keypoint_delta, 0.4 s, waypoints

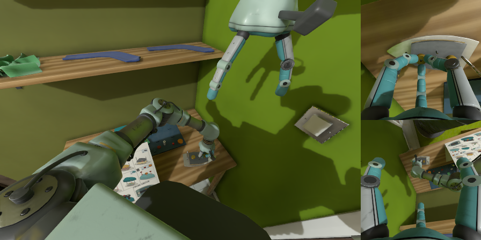R 130 126 251, 0 100 0, -91 0 42, 142, tips 0 -82 147, 71 41 147, -71 41 147. L 152 695 394, 0 100 0, -76 0 -65, 14, tips 0 16 147, 13 -7 146, -14 -6 146. Base. Camera 745, 0 70 72, 100 0 0

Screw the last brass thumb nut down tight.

R500500500 L500504499489500535511500465t500500500i501499501m502493502 B500500500
